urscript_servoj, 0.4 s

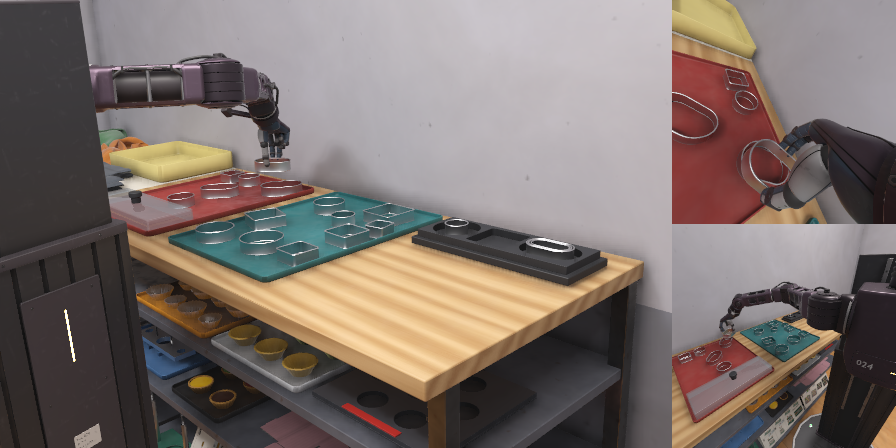R joints 91 136 -100 80 80 -45 17, 34 -716 98, 0 0 -100, 37 -93 0, 50, tips 13 8 105, 20 70 105, 5 70 106, -8 36 47, -18 35 43. Torso joints 616. Base. Camera -1071 529 428, 57 -77 -29, -81 -58 -5
servoj([1.5885, 2.3775, -1.7372, 1.4008, 1.3985, -0.7868, 0.3043])
rq_move(98)
set_thumb([0.013, 0.008, 0.105])
set_index([0.020, 0.070, 0.105])
set_middle([0.005, 0.070, 0.106])
set_ring([-0.008, 0.036, 0.047])
set_little([-0.018, 0.035, 0.043])
set_torso([0.616])
set_base([0.000, 0.000, 0.0000])

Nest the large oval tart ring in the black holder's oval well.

servoj([1.5872, 2.3715, -1.7385, 1.4009, 1.3935, -0.7871, 0.3125])
rq_move(144)
set_thumb([0.013, 0.021, 0.104])
set_index([0.020, 0.064, 0.105])
set_middle([0.005, 0.064, 0.105])
set_ring([-0.008, 0.035, 0.047])
set_base([-0.088, 0.022, -0.1729])
